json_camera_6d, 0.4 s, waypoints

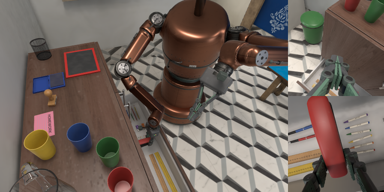R 34 322 1261, -13 69 71, -37 -70 61, 37. L 181 74 653, -50 85 18, -73 -52 44, 0. Camera 1427, 3 -67 -74
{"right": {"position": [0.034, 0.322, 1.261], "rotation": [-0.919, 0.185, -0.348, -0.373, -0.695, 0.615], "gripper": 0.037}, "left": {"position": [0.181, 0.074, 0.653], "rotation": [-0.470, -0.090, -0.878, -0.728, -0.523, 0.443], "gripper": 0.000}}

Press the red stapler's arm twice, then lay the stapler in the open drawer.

{"right": {"position": [0.003, 0.402, 1.333], "rotation": [-0.918, 0.184, -0.351, -0.374, -0.694, 0.615], "gripper": 0.000}, "left": {"position": [0.181, 0.074, 0.653], "rotation": [-0.470, -0.090, -0.878, -0.728, -0.523, 0.443], "gripper": 0.000}}
